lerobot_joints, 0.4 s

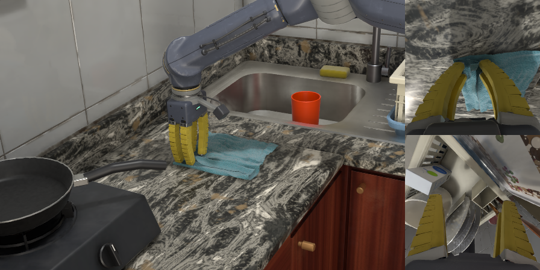R joints 98 12 -88 79 136 -117 108, 639 0 1133, 0 0 -100, -3 -100 0, 110. L joints 97 28 124 57 42 75 135, 515 773 924, 0 0 -100, 80 -60 0, 29. Camera -750 882 1575, 90 -10 -43, -14 -99 -6
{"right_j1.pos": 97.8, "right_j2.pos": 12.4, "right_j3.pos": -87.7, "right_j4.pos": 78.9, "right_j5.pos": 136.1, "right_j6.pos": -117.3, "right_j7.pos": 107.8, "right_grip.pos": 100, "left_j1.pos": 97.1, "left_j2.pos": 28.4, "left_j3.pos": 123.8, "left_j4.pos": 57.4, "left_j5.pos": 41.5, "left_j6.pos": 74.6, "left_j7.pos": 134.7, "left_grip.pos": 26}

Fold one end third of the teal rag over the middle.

{"right_j1.pos": 97.8, "right_j2.pos": 12.4, "right_j3.pos": -87.7, "right_j4.pos": 78.9, "right_j5.pos": 136.1, "right_j6.pos": -117.3, "right_j7.pos": 107.8, "right_grip.pos": 100, "left_j1.pos": 96.6, "left_j2.pos": 27.6, "left_j3.pos": 123.8, "left_j4.pos": 57.0, "left_j5.pos": 41.9, "left_j6.pos": 74.8, "left_j7.pos": 135.6, "left_grip.pos": 18}
